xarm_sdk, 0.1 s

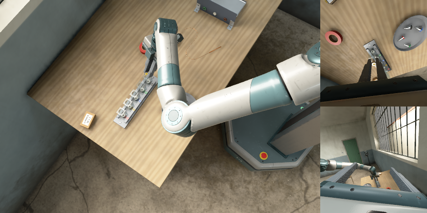R 600 -95 1379, 3 100 -7, 94 -5 -35, 128. L 576 433 917, 8 38 -92, -97 23 1, 17. Camera 159 733 2035, 24 -19 -95, -74 -67 -5
right.set_servo_cartesian([599.8, -95.3, 1379.2, -101.6, -69.2, 9.2])
right.set_gripper_position(850)
left.set_servo_cartesian([576.4, 433.4, 916.6, 179.6, 22.6, -103.3])
left.set_gripper_position(111)

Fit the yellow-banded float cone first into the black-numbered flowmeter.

right.set_servo_cartesian([600.3, -95.5, 1378.9, -101.5, -69.2, 9.1])
left.set_servo_cartesian([576.9, 433.0, 907.4, 179.6, 22.7, -103.3])
left.set_gripper_position(0)
